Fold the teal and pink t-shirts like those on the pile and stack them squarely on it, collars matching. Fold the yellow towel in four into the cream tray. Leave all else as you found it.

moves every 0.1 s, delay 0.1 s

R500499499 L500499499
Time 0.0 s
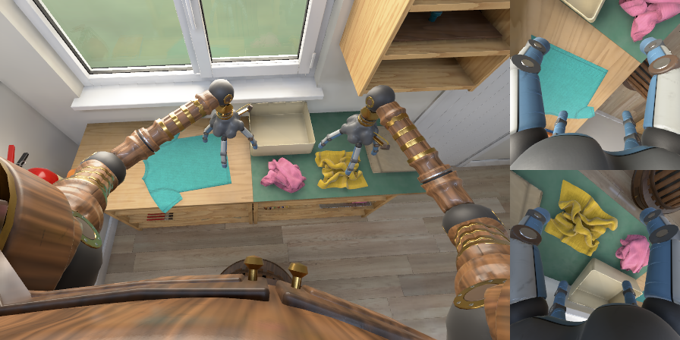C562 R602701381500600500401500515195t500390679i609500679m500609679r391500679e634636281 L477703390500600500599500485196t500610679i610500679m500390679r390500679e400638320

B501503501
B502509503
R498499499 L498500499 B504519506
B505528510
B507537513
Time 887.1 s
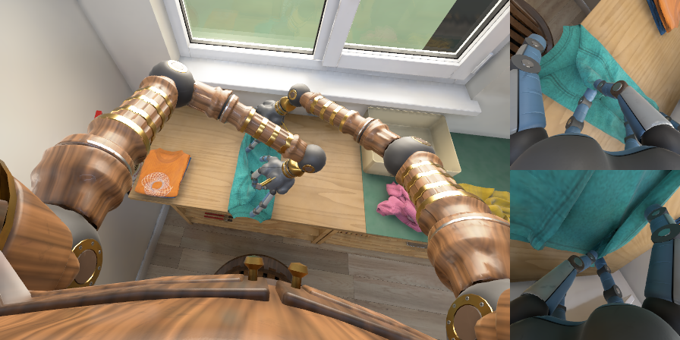C562 R502706411439578510423438513000t500493681i616500677m501511684r385500677e601623320 L508700338446584509417445513000t500511681i616500677m500491679r384500677e455598358

R501503498500500504500 L505511498501500503500
R500501498 L502506499
hold
hold
hold
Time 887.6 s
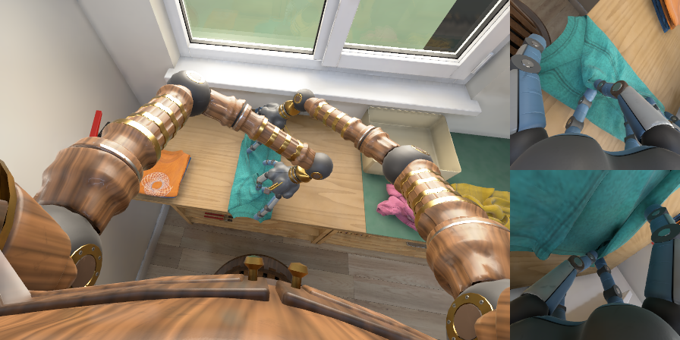C562 R503708411434574510427433512000t500493681i616500677m501511684r385500677e601627317 L511706338442581510420441512000t500511681i616500677m500491679r384500677e462602355

hold
hold
R499499499
R498499500
hold
hold
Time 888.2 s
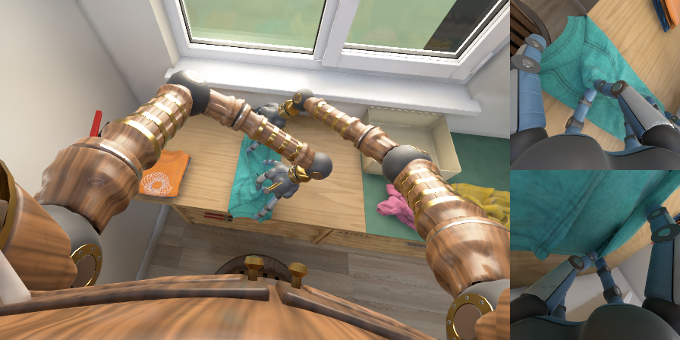C562 R502708412434574510427433512000t500493681i616500677m501511684r385500677e600627318 L511706338442581510420441512000t500511681i616500677m500491679r384500677e462602355

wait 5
R501499499 L500500499
R503499499 L501500499
R505499500 L501499498
R504499500 L501499498
R502499499
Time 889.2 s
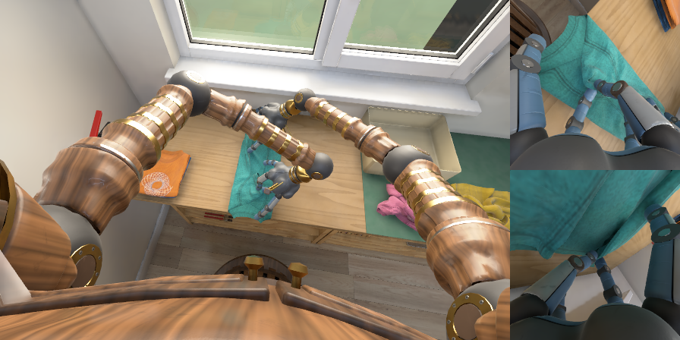C562 R504708412434574510427433512000t500493681i616500677m501511684r384500677e601627317 L511706338442581510420441512000t500511681i616500677m500491679r384500677e463602355

hold
R500499499
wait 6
Rt500527482i503500499m499457469r497500498 L498499500t500473481i503500499m500534473r497500499
R498498499t500510491i513500494m499478484r485500492 Lt500489490i514500492m500515487r486500493
Rt500490498i522500488m499504493r476500485 L497498499t500511499i523500486m500492497r479500488
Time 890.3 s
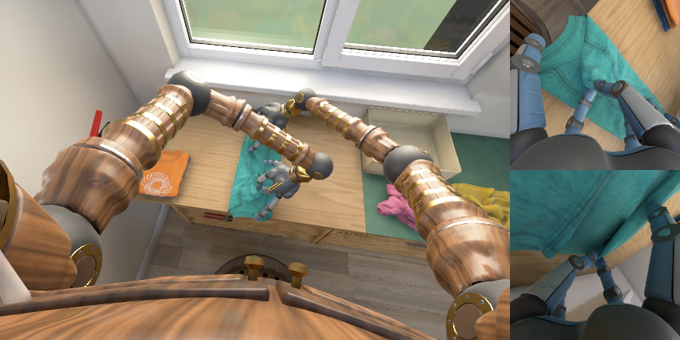C562 R504708412434574510427433512000t500493681i618500676m501511684r383500676e601627317 L511706338442581510420441512000t500511681i618500676m500491679r382500676e462602355

R498497499t500483499i517500490m499517498r479500486 Lt500515499i518500489m500484500
R498497499t500479501i514500490m499517497r485500489e497496504 L498498500t500515500i515500489m500481502r484500488
R498498499t500489499m500513500r491500493 L498498500t500507500i510500492m500488503r488500491
R498498499t500498499i505500496m500503500 Lt500501500m500496501
R498497499i505500496 L498499499
